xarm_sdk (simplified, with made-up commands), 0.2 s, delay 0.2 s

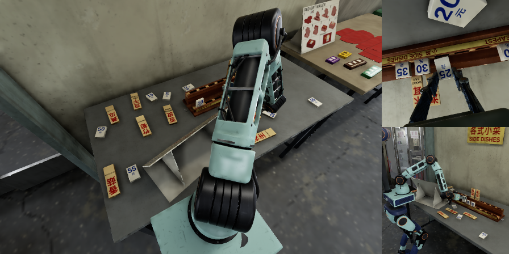R 500 -417 894, 92 0 -38, -3 100 -8, 41. Base. Camera -14 99 1460, 53 -29 -80, -48 -88 0
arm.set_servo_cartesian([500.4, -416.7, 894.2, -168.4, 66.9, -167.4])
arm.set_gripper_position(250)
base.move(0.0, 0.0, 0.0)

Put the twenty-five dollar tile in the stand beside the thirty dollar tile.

arm.set_servo_cartesian([502.9, -413.5, 883.3, -171.6, 69.6, -170.8])
arm.set_gripper_position(183)
